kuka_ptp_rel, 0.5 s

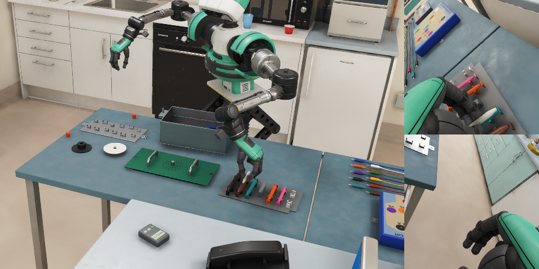R joints 45 97 -38 125 83 -52 20, 449 -330 972, -1 0 -100, 97 26 0, 25, tips 15 27 125, 24 67 126, 6 66 125, -10 40 66, -21 39 60. L joints 81 84 -77 69 59 -101 113, 367 703 922, 3 -4 -100, 64 -77 6, 3, tips 15 -38 125, 23 -56 125, 6 -55 126, -10 -42 56, -22 -42 51. Torso joints 236. Base. Camera 1170 1825 1750, -43 -78 -45, -89 46 6

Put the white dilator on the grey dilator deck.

R: PTP_REL {A1 0.10, A2 0.25, A3 0.08, A4 0.51, A5 -0.16, A6 -0.05, A7 0.45}
R: GRIP(24.8)
L: PTP_REL {A1 -0.18, A2 0.34, A3 -0.07, A4 0.01, A5 0.24, A6 0.40, A7 -0.15}
L: GRIP(0.0)
SET_base({forward -31.9, left 27.0, turn_left 0.12})
